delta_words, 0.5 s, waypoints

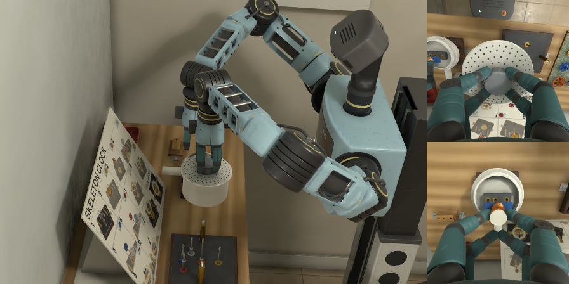R 12 1065 1426, 0 100 0, -2 0 -100, 16, tips 18 -16 131, 19 17 131, -19 7 128, -19 -7 128. L 45 968 1226, 0 100 0, 6 0 -100, 19, tips 19 17 130, 19 -18 130, -19 -18 130, -19 18 130. Base. Camera 1214, 4 59 80, 100 -6 0

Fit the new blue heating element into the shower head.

R right 6 down 11 tipaway 0 close 15t500508497i500486495m500497498r500503498 L right 0 tipaway 0 close 15t498476489i503542470m503543468r503457466 B500500500
